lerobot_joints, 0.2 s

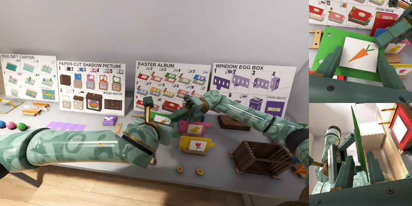R joints 37 62 -33 98 -57 84 -29, 449 -218 166, -5 99 -12, 14 -12 -98, 24. L joints 91 3 -91 116 54 -91 -77, 439 -163 173, 61 -55 -57, -67 -74 0, 65. Torso joints 261. Base. Head -22 39. Camera 178 -32 507, 72 -29 -63, -38 -93 0
{"right_j1.pos": 37.3, "right_j2.pos": 61.7, "right_j3.pos": -33.3, "right_j4.pos": 97.9, "right_j5.pos": -57.1, "right_j6.pos": 83.7, "right_j7.pos": -29.5, "right_grip.pos": 22, "left_j1.pos": 91.0, "left_j2.pos": 2.7, "left_j3.pos": -91.4, "left_j4.pos": 115.5, "left_j5.pos": 54.1, "left_j6.pos": -90.6, "left_j7.pos": -76.7, "left_grip.pos": 59, "t1.pos": 261.4, "forward.pos": 0.0, "left.pos": 0.0, "turn_left.pos": 0.0, "pan.pos": -22.2, "tilt.pos": 39.0}

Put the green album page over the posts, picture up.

{"right_j1.pos": 37.6, "right_j2.pos": 64.1, "right_j3.pos": -32.5, "right_j4.pos": 94.3, "right_j5.pos": -56.6, "right_j6.pos": 89.4, "right_j7.pos": -33.4, "right_grip.pos": 22, "left_j1.pos": 90.8, "left_j2.pos": 4.4, "left_j3.pos": -91.6, "left_j4.pos": 117.4, "left_j5.pos": 54.1, "left_j6.pos": -91.0, "left_j7.pos": -76.2, "left_grip.pos": 50, "t1.pos": 261.4, "forward.pos": 0.0, "left.pos": 0.0, "turn_left.pos": 0.0, "pan.pos": -22.2, "tilt.pos": 39.0}
